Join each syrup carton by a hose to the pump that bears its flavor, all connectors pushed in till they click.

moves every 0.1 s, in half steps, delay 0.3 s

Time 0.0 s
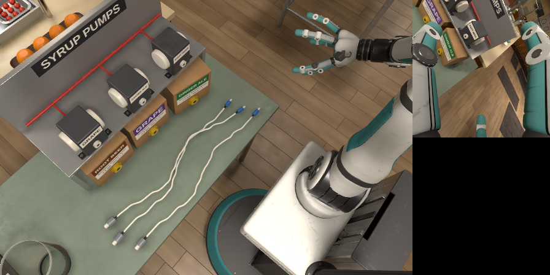C568 R585697405417542537539498592158t500410647i585472647m553573647r447573647l415472647e601597321

hold
B499504500
B495513500
R497498496 B490524500
B486534501
B484540501
B484541500
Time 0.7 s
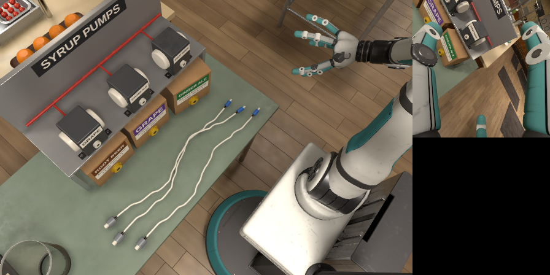C568 R583697401417542536539498592158t500410647i585472647m553573647r447573647l415472647e599597316

R502500500 B486537500
B489530501
B493519501
hold
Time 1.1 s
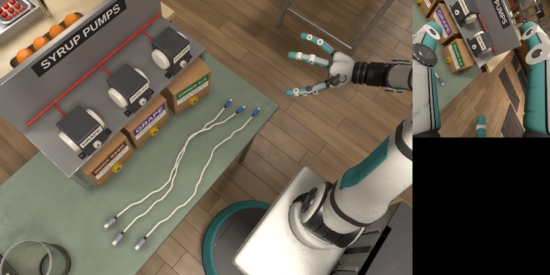C568 R577697382417542537539497592158t500410647i585472647m553573647r447573647l415472647e593597299

hold
hold
hold
hold
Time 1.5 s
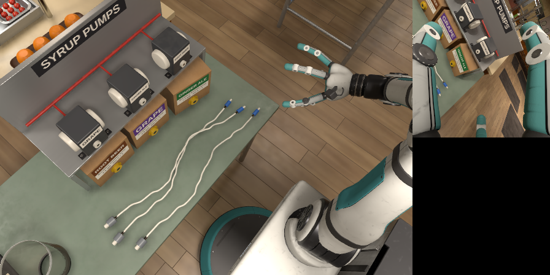C568 R575697378417542537539498592158t500410647i585472647m553573647r447573647l415472647e592598294

R493506487496498499500t500501500i499500500l501500500
R488516482489498496500t500504500i496501500m498497500r502497500l504501500
R483528475484496493500t500507500i493502500m496494500r504494500l507502500
R477536466480494490500t500510500i491503500m494492500r506492500l509503500
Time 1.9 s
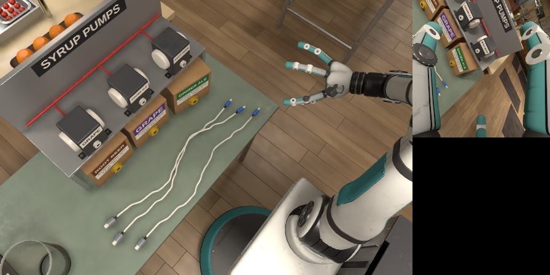C568 R575697377417542535539499592158t500410647i585472647m553573647r447573647l415472647e591597294

R472546455473494487500t500510500i490503500m494491500r506491500l510503500
R471552447470494484500t500508500i490503500m494491500r506491500l510503500
R471554441470492482500t500506500i490504500m494491500r506491500l510504500
R477554439470490482500t500505500i490504500m493491500r507491500l510504500
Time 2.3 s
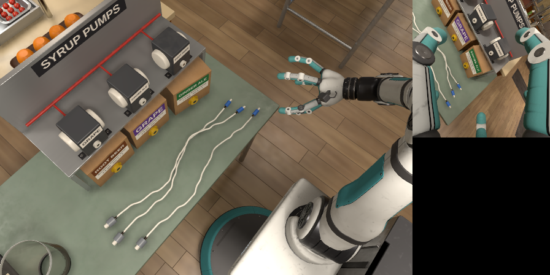C568 R570706370419553525536510593142t500421647i575475647m547564647r453564647l425475647e589597294

R482554440471490479500t500506500i490504500m493491500r507491500l510504500
R484554440473492477500t500507500i490503500m493491500r507491500l510503500
R486550440474492475500t500508500i489503500m493491500r507491500l511503500
R490550441474490473500t500508500i489503500m493491500r507491500l511503500
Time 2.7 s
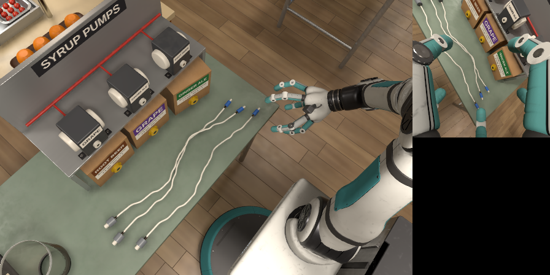C568 R565718356426567507532526591119t500429647i563480647m539553647r461553647l437480647e587597294

R495548444478488472500t500508500i489503500m493491500r507491500l511503500
R497548445479488470500t500509500i489504500m493491500r507491500l511504500
R502546449483488469500t500509500i489504500m493490500r507490500l511504500
R504546452485488468500t500509500i489504500m493490500r507490500l511504500
